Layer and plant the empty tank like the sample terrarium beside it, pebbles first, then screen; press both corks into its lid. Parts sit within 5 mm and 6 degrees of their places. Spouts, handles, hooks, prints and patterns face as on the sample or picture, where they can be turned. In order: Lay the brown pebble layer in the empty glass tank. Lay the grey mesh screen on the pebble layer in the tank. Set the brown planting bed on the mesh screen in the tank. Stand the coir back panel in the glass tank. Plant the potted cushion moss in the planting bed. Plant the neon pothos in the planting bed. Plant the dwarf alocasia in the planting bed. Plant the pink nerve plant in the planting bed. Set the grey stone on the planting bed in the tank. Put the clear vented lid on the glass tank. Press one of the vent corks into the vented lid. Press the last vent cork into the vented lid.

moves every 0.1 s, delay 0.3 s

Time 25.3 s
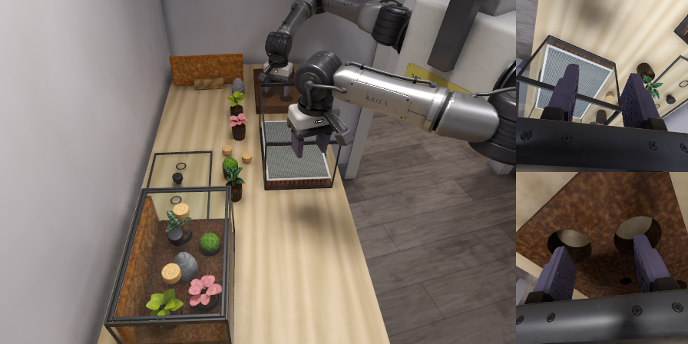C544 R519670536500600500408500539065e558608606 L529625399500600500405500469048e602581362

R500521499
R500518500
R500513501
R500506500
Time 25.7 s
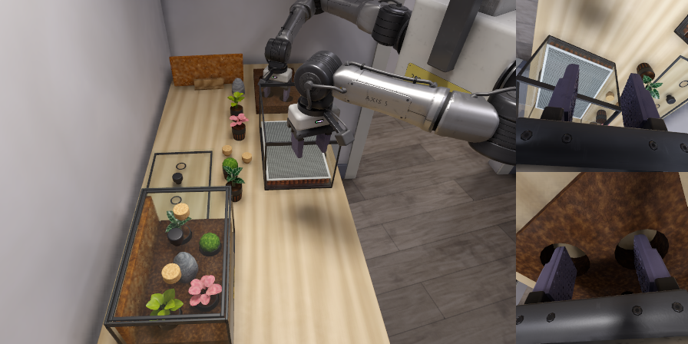C544 R518677536500600500408500539062e557608605 L529625399500600500405500469048e602581362

hold
hold
R500500500500500500460
R500500500500500500460
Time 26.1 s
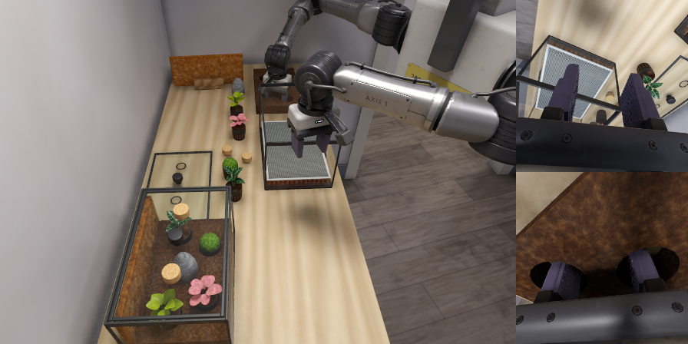C544 R518682536500600500408500539052e555608604 L529625399500600500405500469048e602581362

R500500500500500500460
R500500500500500500460
R500500500500500500460
hold
R500498500
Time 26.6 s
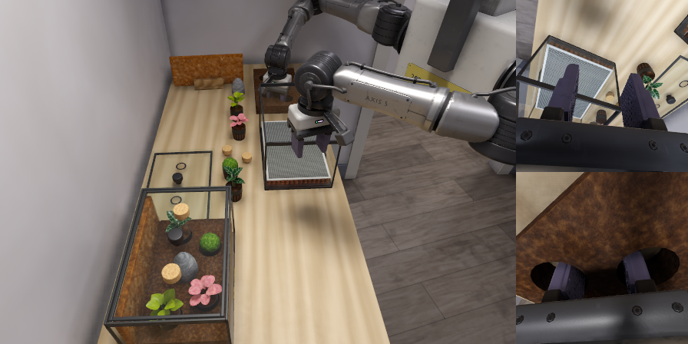C544 R518682536500600500408500539039e555608604 L529625399500600500405500469048e602581362

R500489500
R500477500
R500465501
R500458501e510503505
R500463500e506504502
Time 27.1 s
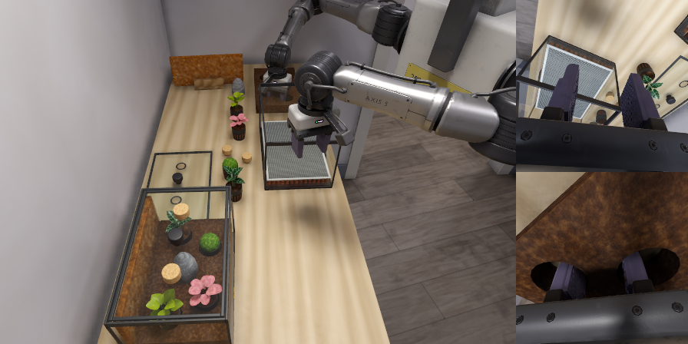C544 R518680536500600500408500539038e555608604 L529625399500600500405500469048e602581362

R499473500
R499486500
hold
R500499500
